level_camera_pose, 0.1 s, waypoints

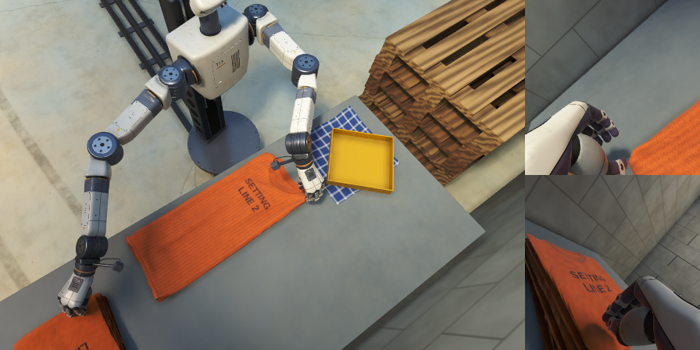R -558 1126 14, -16 87 -47, -26 -50 -83, 0, tips 14 49 122, 21 52 126, 4 50 125, -13 51 122, -28 53 109. L 176 1103 418, 0 100 0, -52 0 85, 31, tips 15 -24 124, 21 -70 125, 4 -70 125, -13 -69 122, -28 -72 110. Base. Camera 2006, 2 91 40, 100 -2 0
R361781253484587453474450417000t500500500i500500500m500500500r500500500l500500500 L544776354500600500448500585031t500500500i500500500m500500500r500500500l500500500 B500500500

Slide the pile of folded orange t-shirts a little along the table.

R361782254484587453474450417000t505526485i498480490m501492496r500501500 L544776354501600500448500585031t500501500i500500501
